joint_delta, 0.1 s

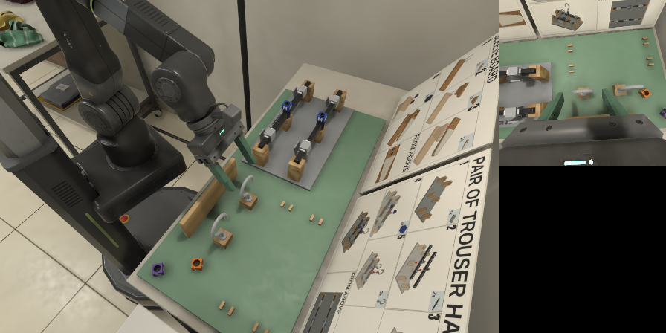R joints 68 12 108 -7 30 11, 151 -436 130, 13 -48 -87, -96 -27 0, 74. Torso joints 380. Base. Camera -84 -746 630, 40 48 -78, 72 -69 -5

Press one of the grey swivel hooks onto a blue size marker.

R499501500498499503500 B500500500
